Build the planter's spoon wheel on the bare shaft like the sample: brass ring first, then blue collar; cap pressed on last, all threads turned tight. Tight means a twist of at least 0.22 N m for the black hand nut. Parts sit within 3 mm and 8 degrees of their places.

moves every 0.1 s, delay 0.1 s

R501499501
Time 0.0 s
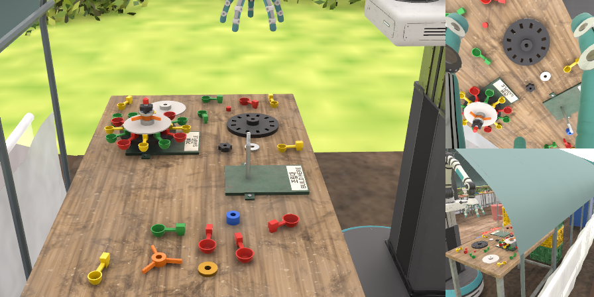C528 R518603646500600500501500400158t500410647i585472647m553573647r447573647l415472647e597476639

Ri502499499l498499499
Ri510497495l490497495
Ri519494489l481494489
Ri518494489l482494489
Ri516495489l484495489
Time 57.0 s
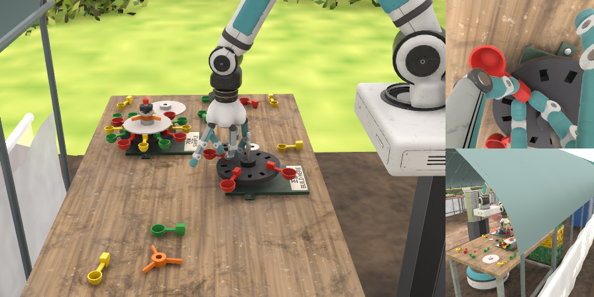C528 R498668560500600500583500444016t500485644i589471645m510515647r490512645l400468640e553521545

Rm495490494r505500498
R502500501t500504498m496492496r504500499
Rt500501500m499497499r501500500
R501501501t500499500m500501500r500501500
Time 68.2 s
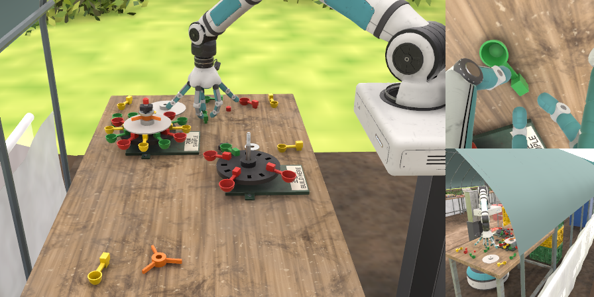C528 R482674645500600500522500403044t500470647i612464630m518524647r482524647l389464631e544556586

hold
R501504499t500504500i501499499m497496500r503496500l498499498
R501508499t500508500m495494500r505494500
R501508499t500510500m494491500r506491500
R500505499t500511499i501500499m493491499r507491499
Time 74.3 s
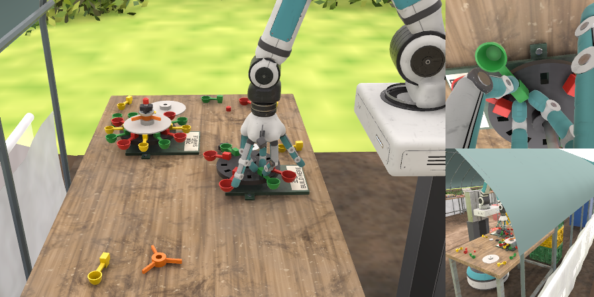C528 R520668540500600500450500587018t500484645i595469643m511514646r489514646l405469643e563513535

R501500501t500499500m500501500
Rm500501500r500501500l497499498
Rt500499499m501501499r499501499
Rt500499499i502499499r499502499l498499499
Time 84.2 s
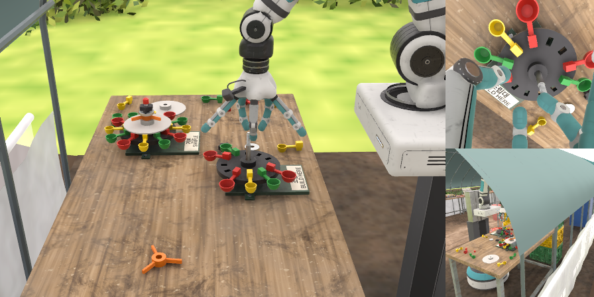C528 R517642546499600499519501598043t500470647i613463629m517524646r483524646l387463629e587505534

R527514549501532499500
R529523549501533500500
R530529549501533500500
R531532548501534500500
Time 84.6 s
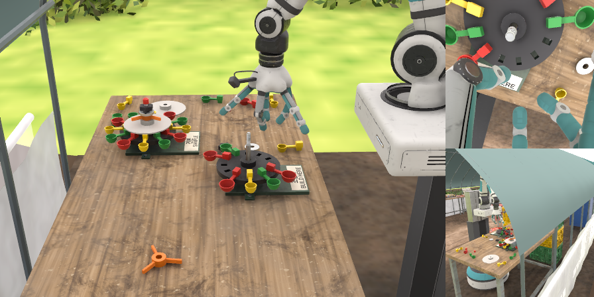C528 R528649566499600499561501579043t500470647i613463629m518524646r483524646l387463629e584506541

R532534547501534499500
R533534546501534499500
R533534545501532500500
R530531538501528500500
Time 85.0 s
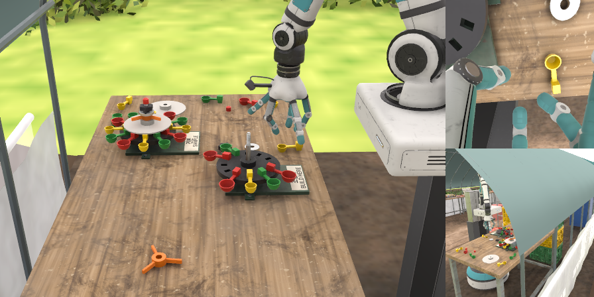C528 R542663586500600499591500540043t500470647i613463629m518524646r483524646l387463629e577512556

R525527530501522500500
R515520518501514500500
R507513508501506500500
R502506502501502499500
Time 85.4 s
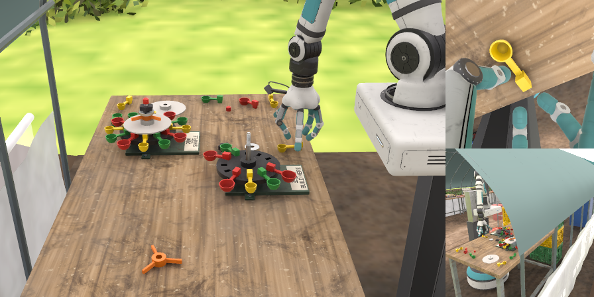C528 R551673597499600499599501514043t500470647i613463629m518524646r483524646l387463629e575517567

hold
hold
hold
hold
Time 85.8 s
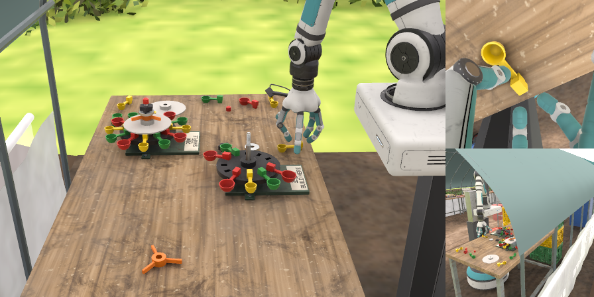C528 R551674597500600500599500513043t500470647i613463629m518524646r483524646l387463629e574517567

hold
R500500499
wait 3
R501504500t500504500m498498500r502498500
R501509500t500508500m496495500r504495500
R501509500t500510500m494492500r505492500
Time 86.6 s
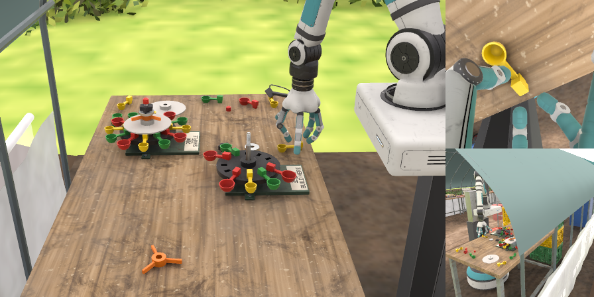C528 R551676597500600500599500513040t500472647i613463629m517523647r484523646l387463629e573518569

R500506500t500511500m493491500r506491500
Rt500506500m495494500r506491500
R501500499t500505500m497495500r501498500
R501494499t500502498m498498498r502498498l500500501
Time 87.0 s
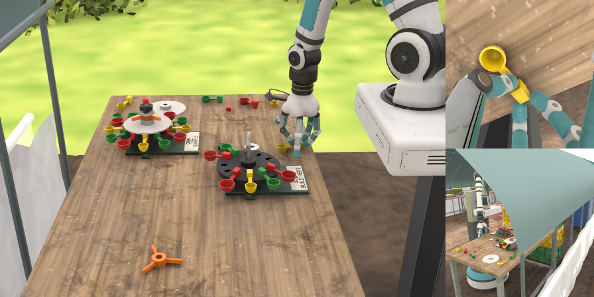C528 R551678597500600500599500513020t500483647i613463629m512515647r488515648l387463629e572519570

R500486499t500505496i498501502m496496496r503496496l504502504
R495476495t500509494i494502505m494494495r506493495l506502505
R489468489i493502506m495494496r505494496l508503507
R477462480t500508496i494502505l506502505
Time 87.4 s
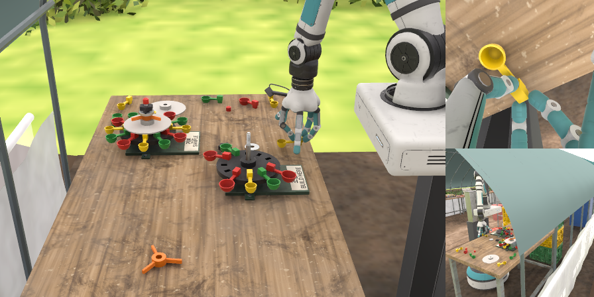C528 R549671596500600500599500513019t500484645i609465633m511514646r488515646l393465635e576514562

R467460472i494502505l504501503
R461460467i494502505
R458461465i494502504r506494496l502501501
R457464465499501501500
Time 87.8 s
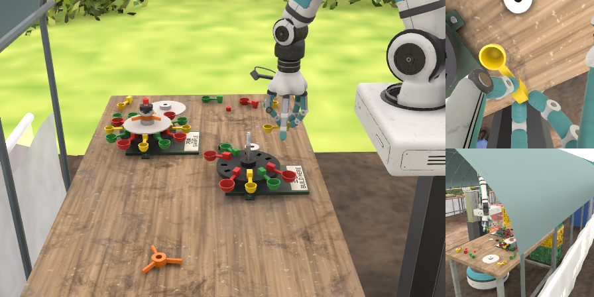C528 R535654584501600501599499513018t500485645i602467638m511514646r488515646l399467639e582508546

R457468465499502501500i497501502l503501502
R457477464499503500500i495501503l505501503
R457486464499503500500
R457499465499504500500
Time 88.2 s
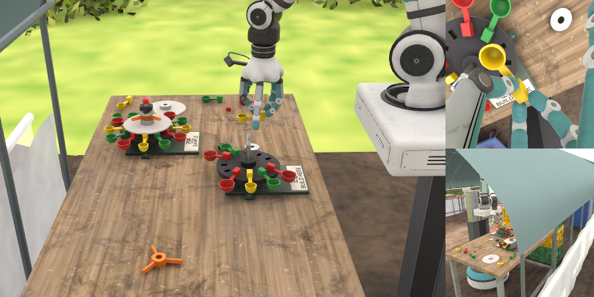C528 R517642569500600501600499510018t500485645i597468642m511514646r489515646l403468642e581507540

R458510466499505501500
R464523471499505501500i498501501m494495496l502501501
R472532477500504501500
R483537486500503501500
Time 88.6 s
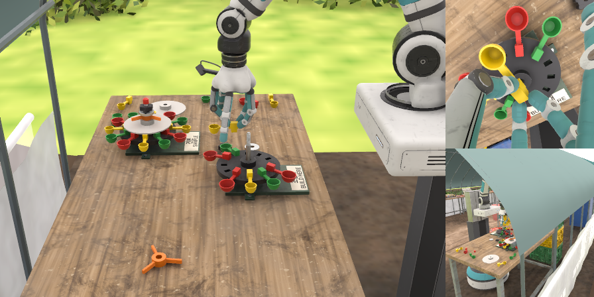C528 R500648556500600500600500503018t500485645i594469643m511514646r489515646l406469643e566512539

R493536494i499501501l502501501
R499529499
R501520501
R501510501i500500499l502501501
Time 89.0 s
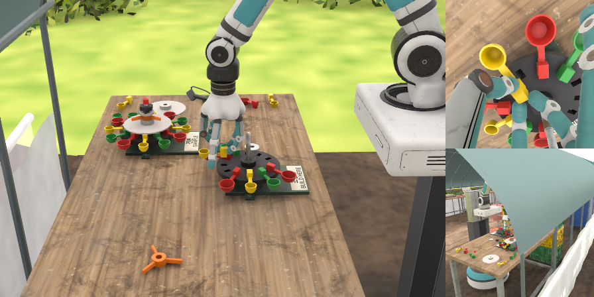C528 R496662553500600501600500502018t500485645i593470644m510514646r489515646l408470644e556518540

hold
hold
Ri497501501l501500500
hold
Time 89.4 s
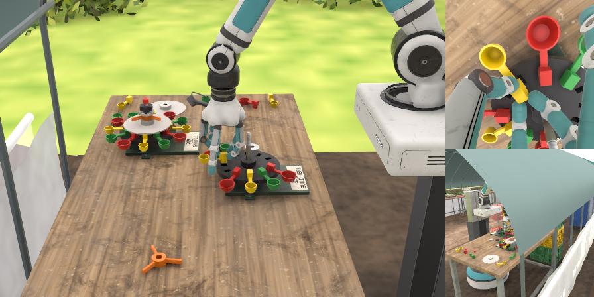C528 R497664553500600501600500502018t500485645i591471644m510514646r489515646l410471645e555518540

Rl501500500
hold
R502499501
hold
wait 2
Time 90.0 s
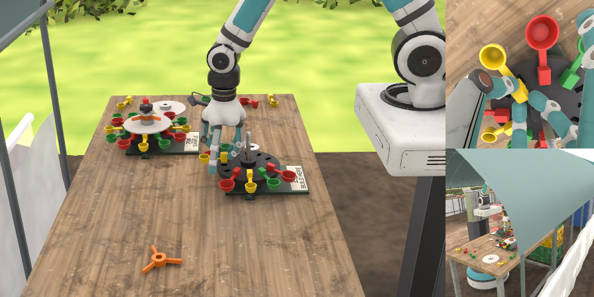C528 R497664553500600501600500502018t500485645i589471645m510514646r489515646l411471645e555518541

R500501501500499500500
R500504502500497500500
R500506502
R501508501
R501508500500499500500
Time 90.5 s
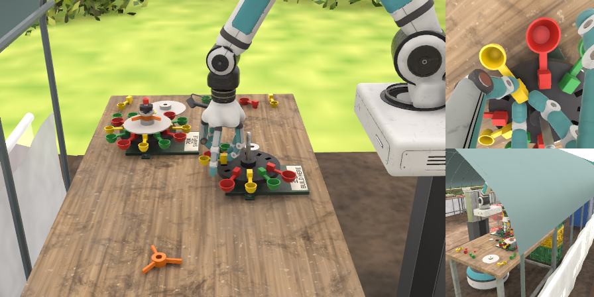C528 R496666553500600501600500504018t500485645i589471645m510514646r489515646l411471645e553520541

R501506499
R501503500
hold
hold
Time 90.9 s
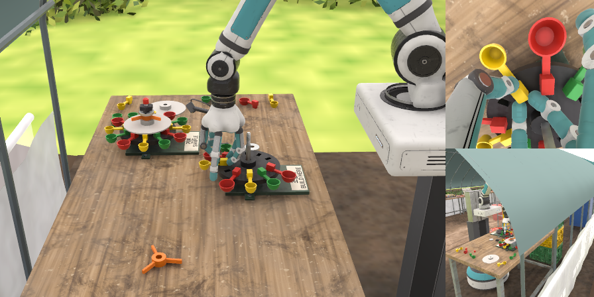C528 R497668553500600501600500505018t500485645i589471645m510514646r489515646l411471645e552521541

hold
R501500500t500504498m498497498r503497498
Rt500500499m500499500r500499500
Rt500499500m500501500r500501500
Rm500501500r500501500
Rt500499500r499501500
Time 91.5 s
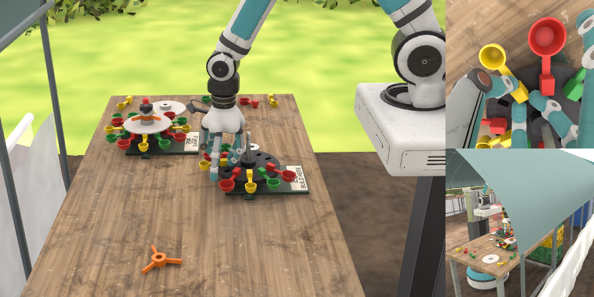C528 R497668553500600501600500505021t500483646i589471645m511515646r488516647l411471645e552521541

Rm501501500r499501500
R501494500t500494500i502499499m503504500r497504500l498500499
R501488500t500488500i511496494m505507500r496507500l488496493
R501480501t500488501i516495491m505508500r495507500l484495491
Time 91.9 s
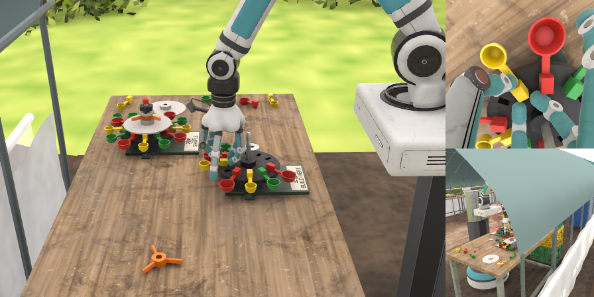C528 R497666553500600501600500505030t500477646i592470643m514518646r485519646l408470643e554520541

R501475501t500493501i515495490r497505500l485495490
R501472501i512496491l488496491
R501472501i509497493l495498496
R502472508499502500500i506498495l493498493
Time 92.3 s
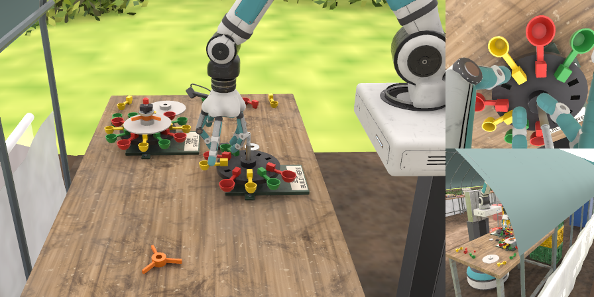C528 R497655553500600501600500505043t500470647i610464632m517524646r482524646l392465633e561515539

R504475517499504500500l496499496
R507480532500508500500i501500499l497499497
R510486546500512499500i502499498
R512493555500515499500
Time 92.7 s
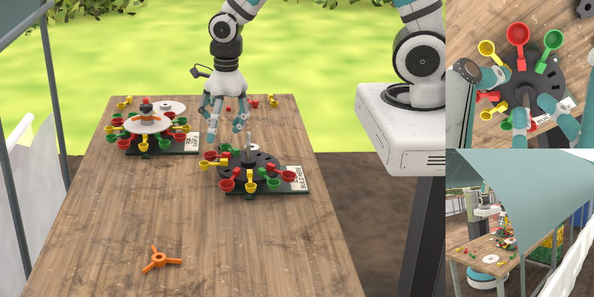C528 R499647566500600500600500494043t500470647i611464631m517524646r482524646l388464629e568512543

R513499557500515500500
R513504558501514500500
R513508558501514500500
R513511558501514500500
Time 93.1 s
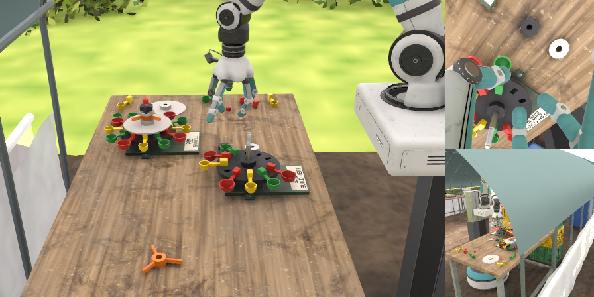C528 R505648590500600500596500472043t500470647i613463629m517524646r482524646l387464629e567514552

R513513558501514500500
R513515558501513500500
R513516558501512500500
R513517558501511500500
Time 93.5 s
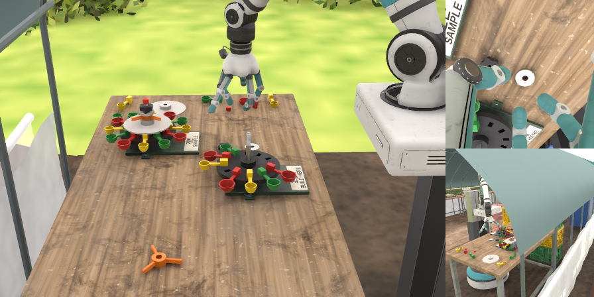C528 R510654615500600500589500454043t500470647i613463629m517524646r482524646l387464629e564521566

R513518558501511500500
R513518557501511500500
R513518557501510500500
R513518557501509500500
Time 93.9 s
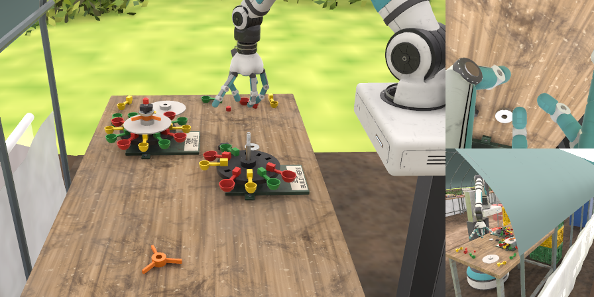C528 R516662640500600500581500441043t500470647i613463629m517524646r482524646l387464629e563531581

R513517557501509500500
R513516557501508500500
R512515555501508500500
R511514547501507501500
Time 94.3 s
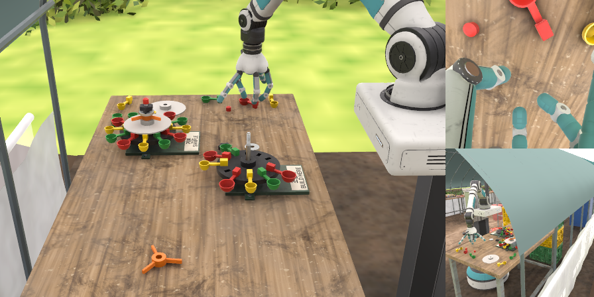C528 R521670664501600499573499431043t500470647i613463629m517524646r482524646l387464629e563546595

R509511537501505501500
R506508522
R503506509501501500500
hold
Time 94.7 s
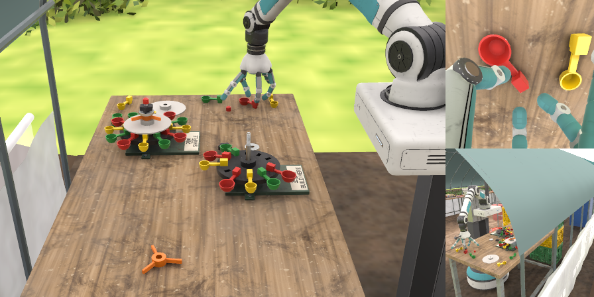C528 R524674675500600500569500428043t500470647i613463629m517524646r482524646l387464629e564555601

R500500500
hold
hold
hold
hold
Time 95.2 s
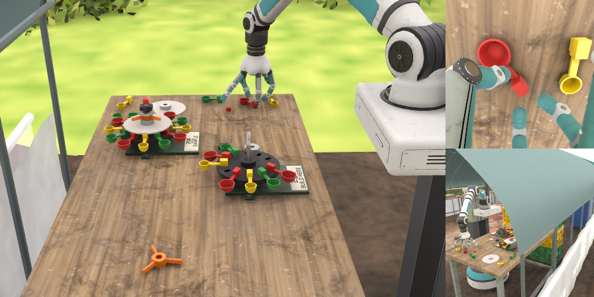C528 R523675675500600500569500428043t500470647i613463629m517524646r482524646l387464629e564555601

R501498498
R501498497
hold
hold
hold
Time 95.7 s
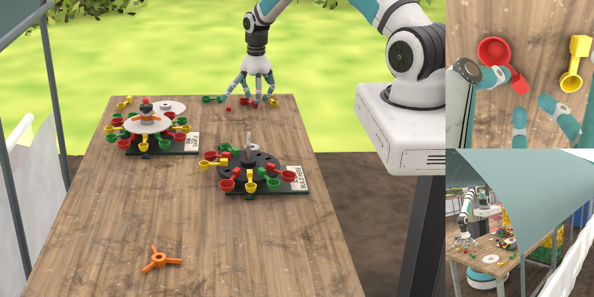C528 R523675675500600500569500428043t500470647i613463629m517524646r482524646l387464629e564554601

R501504499t500504500m499498500r502498500
R501508500t500507500m497495500r504495500
R501508500t500510500m495492500r506492500
R500504500t500511500m493491500r507491500
R501502499t500505500m493491500r506491500
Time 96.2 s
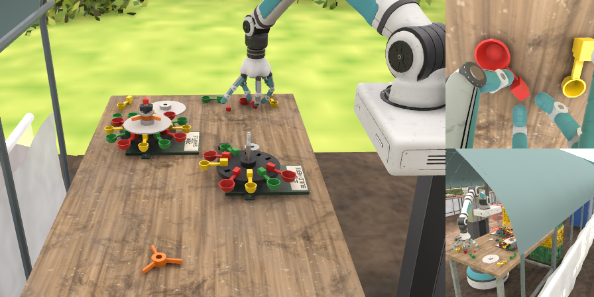C528 R523678675500600500569500428029t500478647i613463629m514519647r486519647l387464629e564557602

R501500498t500505500m497496500r503496500
R501497498500499500500t500502499m499499498r501498498
R500495496500496500500t500506497i498501502m497498497r503497497l504501503
R500491490500489500500t500509494i494502505m495494495r505494495l506502505
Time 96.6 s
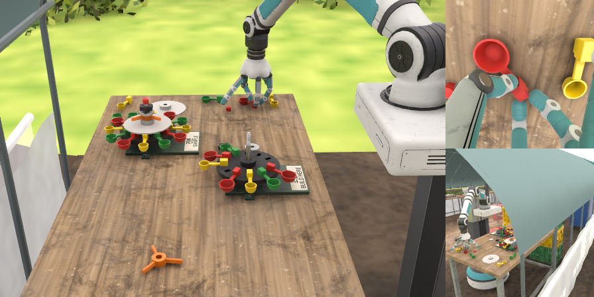C528 R523677675500600500570500429020t500483647i613463629m512515647r489514647l387464629e564556601

R500487483500480500500i493503506l506502505
R501485476500471500500t500508496i494502505m495493496r506493496l506502505
R501486471500465500500i494502505l506502505
R500487469500463500500i494502505l506502504
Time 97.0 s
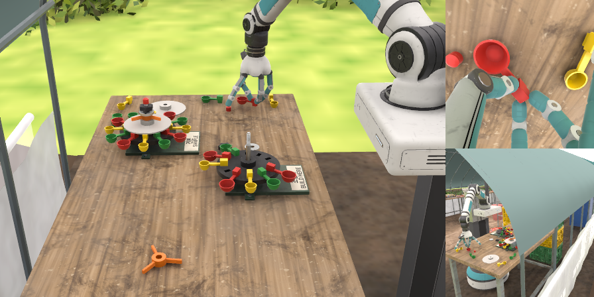C528 R523673667500600500590500456018t500484646i606466635m511514646r489514646l395466635e564547596

R500488469500462500500i494502504m494494497l506502504
R500490470499462500500i495502504r505494496l506502504
R500491469499462500500t500509495l507502504
R500492469500462500500i496501502l507502504
